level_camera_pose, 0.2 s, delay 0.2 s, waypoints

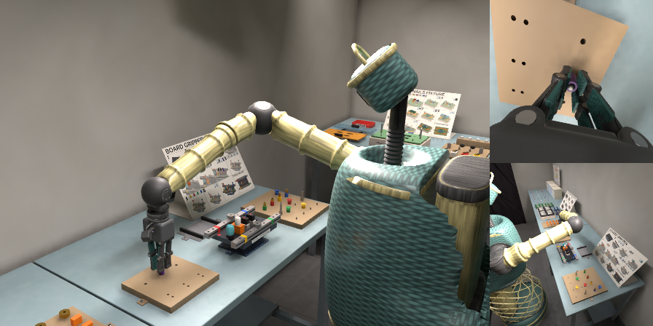R -249 745 1254, 0 100 0, -81 0 58, 13. Base. Camera 783, 0 32 95, 100 0 0
R438686564500600500419500558013 B500500500

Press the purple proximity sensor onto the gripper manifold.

R445675571500600500419500559000
